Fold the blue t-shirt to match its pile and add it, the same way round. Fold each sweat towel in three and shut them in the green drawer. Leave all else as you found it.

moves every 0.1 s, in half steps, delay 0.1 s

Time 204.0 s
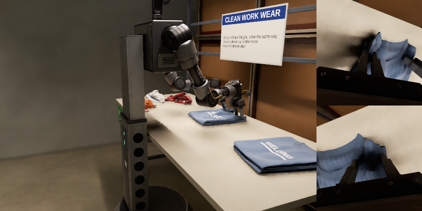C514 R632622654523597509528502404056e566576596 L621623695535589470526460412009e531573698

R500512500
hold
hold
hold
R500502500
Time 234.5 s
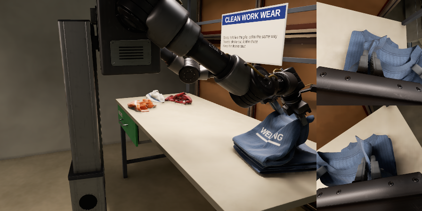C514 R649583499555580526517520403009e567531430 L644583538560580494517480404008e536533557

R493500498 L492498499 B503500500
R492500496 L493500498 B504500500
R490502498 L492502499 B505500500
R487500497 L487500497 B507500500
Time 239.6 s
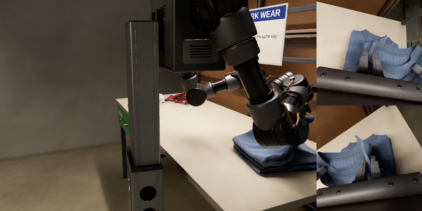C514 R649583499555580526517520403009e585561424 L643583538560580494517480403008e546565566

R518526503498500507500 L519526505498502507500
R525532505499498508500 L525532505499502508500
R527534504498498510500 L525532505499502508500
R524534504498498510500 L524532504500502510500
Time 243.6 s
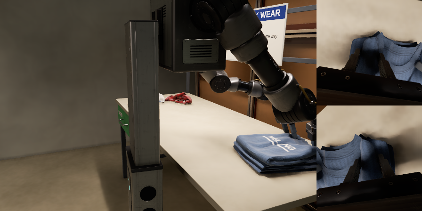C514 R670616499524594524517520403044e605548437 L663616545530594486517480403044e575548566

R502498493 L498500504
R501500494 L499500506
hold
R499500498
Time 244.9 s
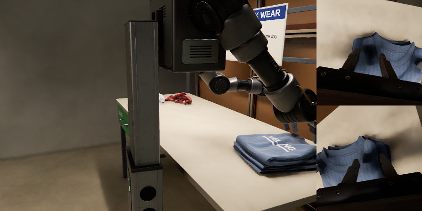C514 R670608498524594524517520403050e605548436 L663608546531594486517480403050e573550563

Le485514460
Le487512462
R496494501499500498530 L494496499502500499500e483514464
R488476505498500494500 L477486504503500497500e467524476
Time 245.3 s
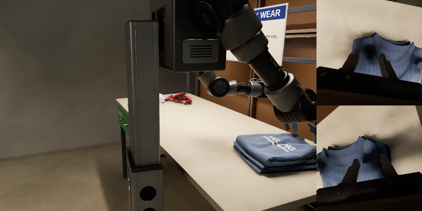C514 R671608498524594523517520403050e605548436 L663608546530594485517480404050e570553555

R478460508498500488500 L461476506505498493500
R472450507498502488500 L450470508506498492500
R472448507497502487500 L447468508506500492500
R474448509497502487500 L450468508508500494500
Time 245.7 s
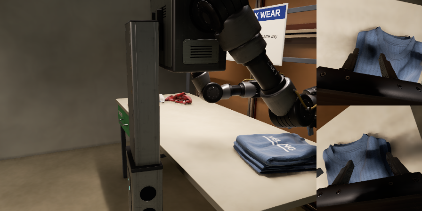C514 R666600499531593522517517403080e601551436 L655603547534593489517482403050e561559551

R475450508497502487500 L452470508506498495500
R476450509498502488500 L451470507505498493500
R475450510498502488500 L451470507505498493500
R474448509497502487500e454520541 L450468508508500494500
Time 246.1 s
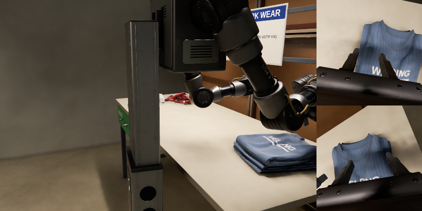C514 R662590500539590520518514403080e596555439 L646597548538592493517485403050e550564549

R474448509497502487500e449520542 L450468508506500495500
R474448509497502487500e455516540 L451468507505500493500
R477452506498502488500e466508534 L457472504505498493500
R487472503498502494500e481504521 L474484503
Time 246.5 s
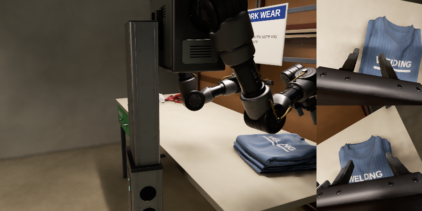C514 R655578502549586518518511402080e587559447 L634589550544590497516489402050e540567548

Re495500507 L491496502
hold
hold
R500500500
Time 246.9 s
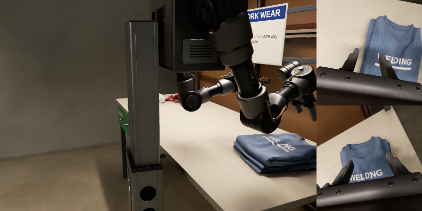C514 R655576503550585517517510402080e584559450 L632588550544590498517490402050e537568548

R497498500
hold
R497498500
hold
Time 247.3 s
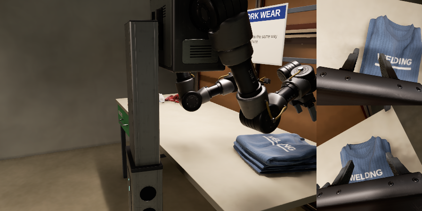C514 R654576503550585517517510402080e584559450 L632588550544590498517490402050e537568548

hold
hold
B499500500
B492500500
B479500500
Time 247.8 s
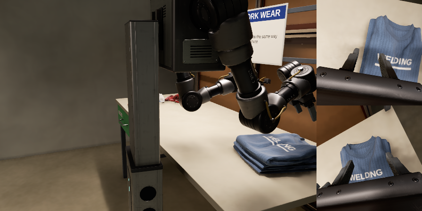C514 R654576503550585517517510402080e583559450 L632588550544590498517490402050e537568548

B465500500
B453500500
R487492497500500497500 L487492497 B445500500
B439500500
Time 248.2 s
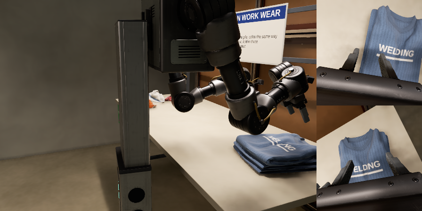C514 R642576500550585517517510402080e570559447 L620588548544590498517490402050e524568545

B438500500
B441500500
B448500500
B457500500
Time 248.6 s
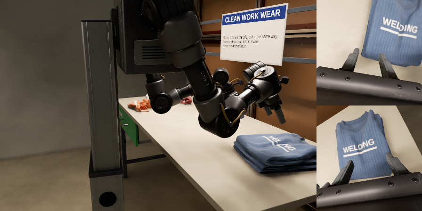C514 R615575494550585517517510402080e545559441 L593588541544590498517490402050e499568539

B468500500
R507504502 B483500500
hold
hold
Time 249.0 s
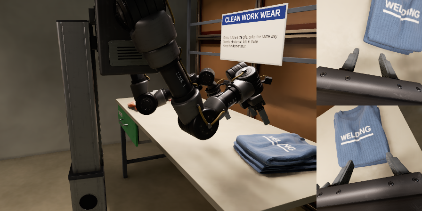C514 R601575490551584517517510402080e532559438 L579587538545589499517490402050e485568536

hold
hold
hold
B501500500
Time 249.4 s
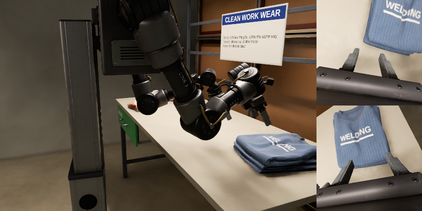C514 R603576491550585517517510402080e532559438 L581588538544590498517490402050e485568536

B508500500
B520500500
B535500500
B547500500
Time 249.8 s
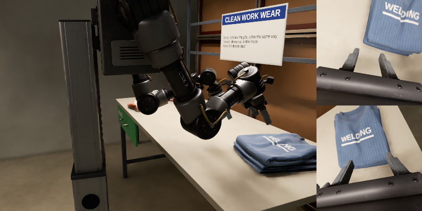C514 R605575491551584517517510402080e536559438 L582587539545589499517490402050e489568537

B556500500
B559500500
B559500500
B557500500
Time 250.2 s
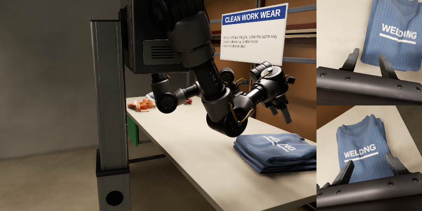C514 R628576497550585517517510402080e557559444 L606588544544590498517490402050e510568542

B549500500
B538500500
B524500500
hold
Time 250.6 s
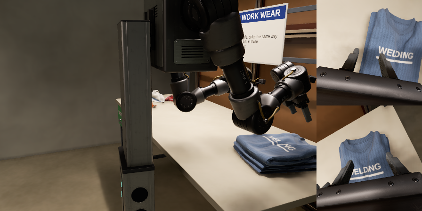C514 R649576502550585517517510402080e578559448 L627589549544590498517490402050e531568547

hold
hold
hold
hold
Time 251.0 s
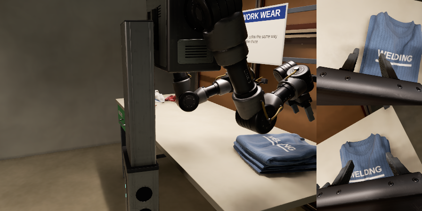C514 R650576502550585517517510402080e580559449 L628588550544590498517490402050e533568547

hold
hold
hold
hold
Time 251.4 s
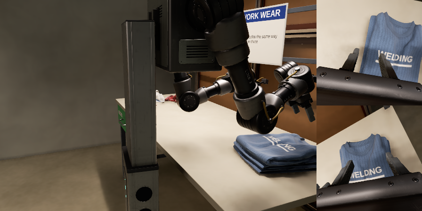C514 R651576502550585517517510402080e580559449 L629588550544590498517490402050e533568547

hold
R502506499498500501460 L502504499500500500470
R492528491499500508460 L506516492498500504500
R483550483500498513460 L509526482496500508500
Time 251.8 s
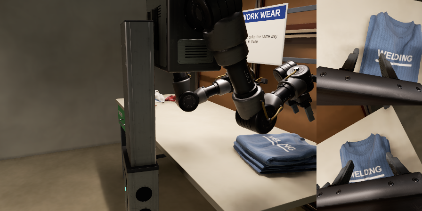C514 R650576502550585517517509402080e580559449 L628588549544590498517490402050e533568547

R477560478500498516460 L511530478498502510500
R478562474498498517463 L511532478498502510500
R478564477500498518500 L512534477498502510500
R478564477498498517500 L512534477498500510500
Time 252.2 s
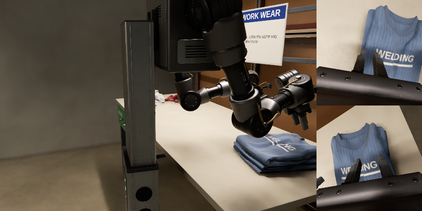C514 R647586498542589517517511402040e576562447 L630593546539592497517489402020e536567548

R478564477497498518500 L511534478498500510500
R479562478498498517500 L509536480496502508500
R485564489 L507548486497502505500
R493564495500500503500 L502558496
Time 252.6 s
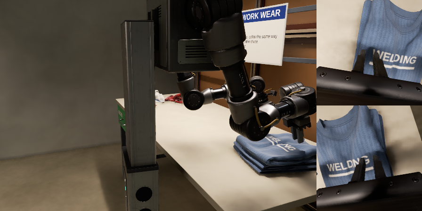C514 R642601493528594516517512402020e574563444 L633602541532595494517488402020e540566548

R499544496 L498540501
L498516501
hold
hold
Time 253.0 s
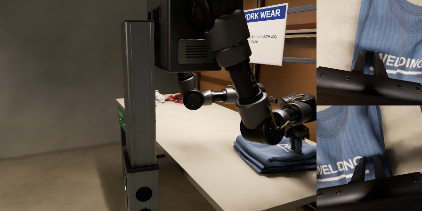C514 R641610492527595516517512402020e579563432 L633610540531595494517488402020e540566550

hold
R502502499
R502504499 L502502499
R500504500 L500504500
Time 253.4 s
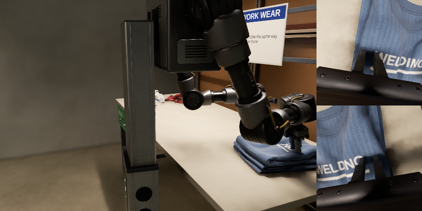C514 R641610492527595516517512402020e579563432 L633610541531595493517488402020e540566550

R500504500 L500506500
R500504500
R500504500 L500504500
R500504500 L500504500
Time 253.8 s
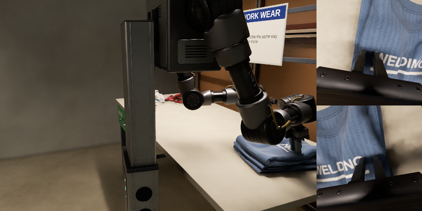C514 R641611492527595516517512402020e579562431 L633611540531595494517488402020e540566551

R500504500 L500506500
R500504500 L500506500
R500504500 L500506500
R500504500
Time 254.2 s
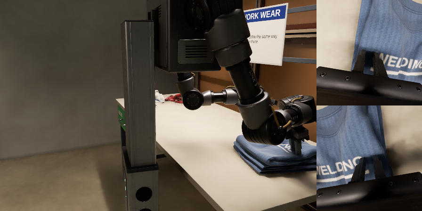C514 R641612492527595516517512402020e580562430 L633612540531595494517488402020e540566551

R500506500 L500504500
R500506497 L498504501
L498506504
R501504494 L498504504
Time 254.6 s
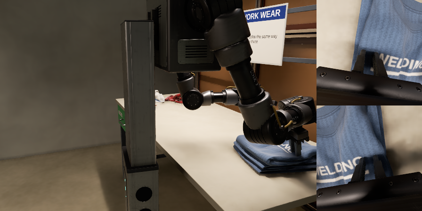C514 R641613492527595516517512402020e580562429 L633613540531595494517488402020e540566551

R501504494 L498504507
R502506493 L498504507
R501504494 L499506506
R501504494 L500504503
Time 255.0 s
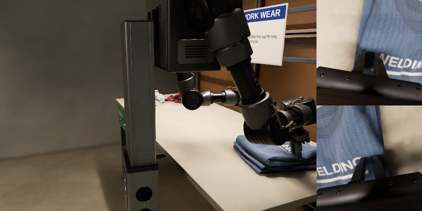C514 R642614491527595516517512402020e580562428 L633614542531595493517488402020e539567552

hold
hold
hold
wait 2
R504472502 L504474502
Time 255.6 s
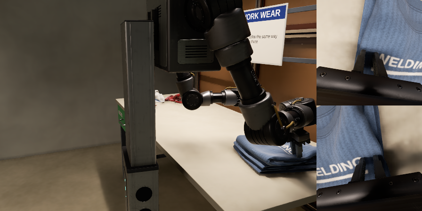C514 R642614490527595516517512402020e580562427 L633614542531595493517488402020e539567552

R511450504 L513450503
R532460507 L535460505502500499500
R553488511498500501500 L553488508
R569500511 L567502512
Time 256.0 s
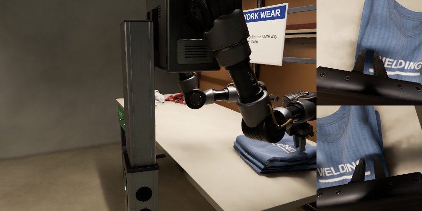C514 R646607491527595517517512402020e581562433 L637607543531595494517488402020e543565550

R571504511 L571502511
R567502512 L567502509
R564500512 L565500509
R564498512 L563500510
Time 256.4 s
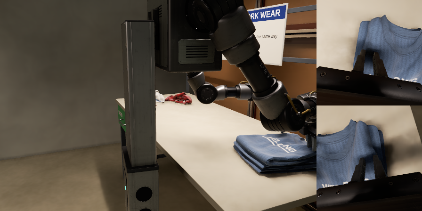C514 R660608494526595516517512402020e594554434 L652608545531595494517488402020e556560553

R561502511 L560504510
R540518508 L539518507
R515532503 L515530503
R499524498 L500524500
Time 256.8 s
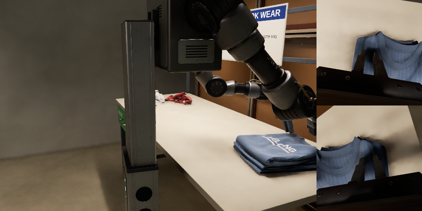C514 R671611496526595516517512402020e604546437 L662611547531595494517488402020e568552555

L497506500
hold
hold
R501502502
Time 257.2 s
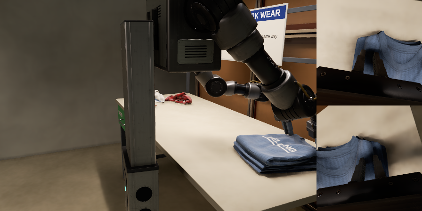C514 R670613496527595516517512402020e604546437 L662613547531595494517488402020e568552555

hold
hold
L499500498
hold
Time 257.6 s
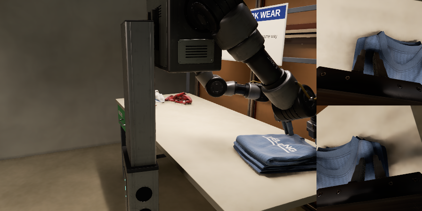C514 R671613496527595516517512402020e604546437 L662613547531595494517488402020e568552555

L502500499
hold
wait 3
R500502500 L500502500
R500504500 L500504500
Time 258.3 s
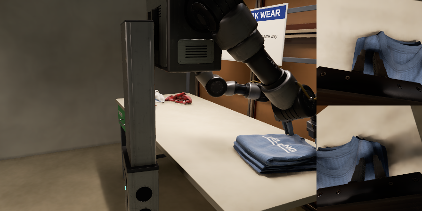C514 R670613496527595516517512402020e604546437 L662613546531595494517488402020e568551555

R500504500 L500506500
R500504500
R500504500 L498504501
R500504500 L498504501
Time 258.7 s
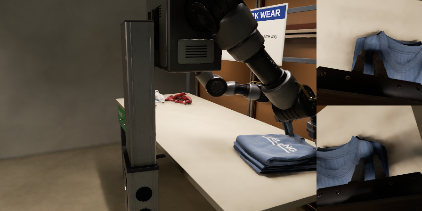C514 R670614496527595516517512402020e604546437 L662614546531595494517488402020e568551555

R500504500 L500506500
hold
R500504500 L500504500
L500504500
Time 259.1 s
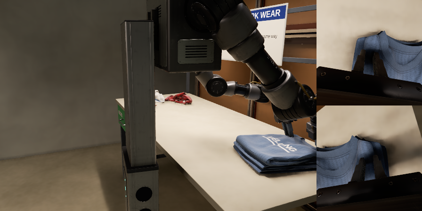C514 R670614496527595516517512402020e604546437 L662615547531595494517488402020e568551555

R500504500 L500504500
R499504498 L500504500
R500504497 L498504504
R501502494 L498502507
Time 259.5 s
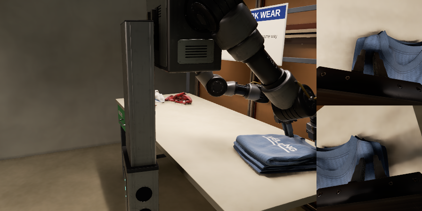C514 R670615496527595516517512402020e604546437 L662615546531595494517488402020e569551555

R502502493 L499502508
R501504492 L499504508
R501502492 L498502507
R501502492 L498502507
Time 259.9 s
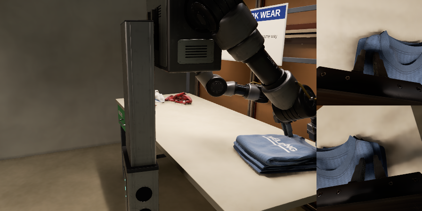C514 R671615495527595516517512402020e604546437 L662616548531595494517488402020e568551556

R502502493 L499502508
R502502493 L499502508
R502502496
hold
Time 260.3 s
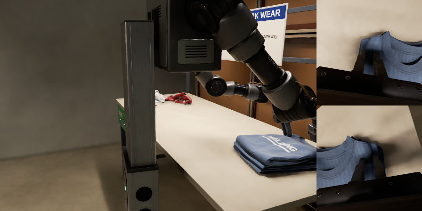C514 R671616493527595516517512402020e604546435 L661616549531595494517488402020e568552557

hold
R500472500 L500472500
R497442500499500498540 L497446500500500500540
R490428503499500493540 L486446501502500499540
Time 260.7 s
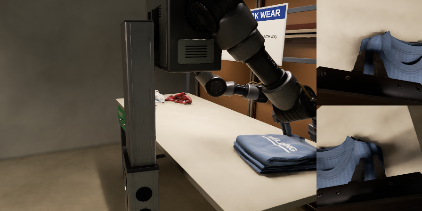C514 R671614493527595516517512402020e604546435 L661614550531595494517488402020e567552557

R479430509500500487540 L470460501503500497540
R472434513500502484540 L460470502503498495533
R473432515500502484540 L459472503503498495500
R473432515500500484540e467524517 L460474505503500495500
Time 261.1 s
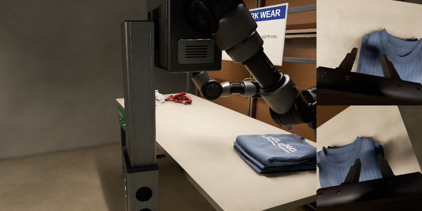C514 R668599494534593516517511402049e600549433 L656604550533594496517489402066e561557555

R474432516500500484540 L463472505503500495500
R473434515500502484540 L463472505505500496500
R473432515500502484527 L461472503505500496500
R473430515500502484500 L461472503503500495500
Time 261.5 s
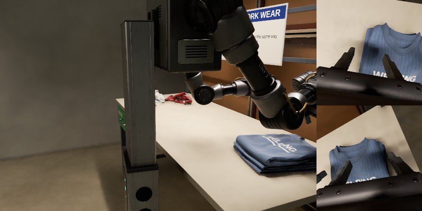C514 R663587497544589516518509402090e593554438 L649599551537593498517491402070e552562555

R473430515499502486500 L461472503503500495500
R473432515499502486500e462512545 L461472503503500495500
R473432515499502483500e469510526 L461472503503500495500
R472432513499502483500e477506522 L463472502505498496500
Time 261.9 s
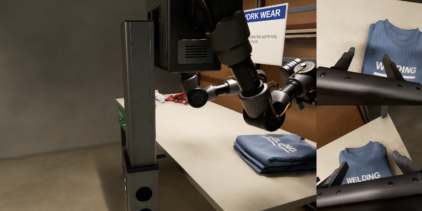C514 R657571500554582515517507402110e585557448 L640592552541591501517493402070e544565554

R473434512500500484500 L464474501505498496500
R484460508 L478484502
R495486504 L491496502
hold
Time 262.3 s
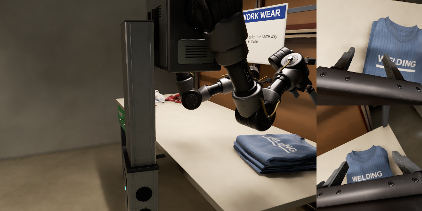C514 R652559502562577515517505402110e580558453 L633588552543590504517495402070e538567554

R503500500500502500500
R502500499
hold
hold
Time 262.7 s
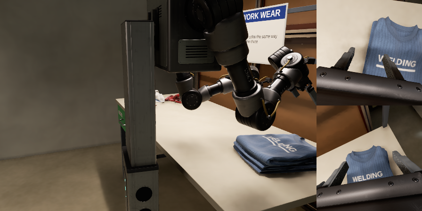C514 R652558502563577515517505402110e581558453 L633587552543590503517495402070e538567554

hold
hold
R503502500
hold
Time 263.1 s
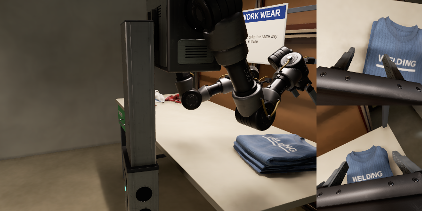C514 R652558502563577514517505402110e581558453 L633587552543590503517495402070e538567554

R500500500
hold
hold
B496500503
B485500513
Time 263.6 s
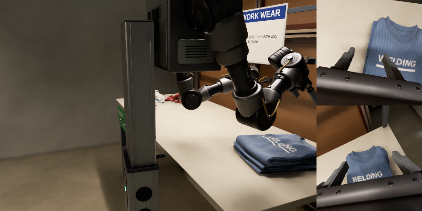C514 R652558502563577514517505402110e581558453 L633587552543590503517495402070e538567554

B470499527
R488494502 L488494502 B457498540
B448498547
B444498549
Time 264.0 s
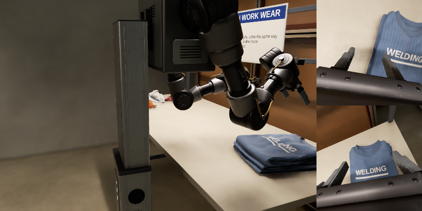C514 R644560508561577518522505403110e572558455 L622588557542590506523496403070e522567553

R497498497 B445498549
R506502498500498500500 B451498544
B462499534
R506502501 B477499520
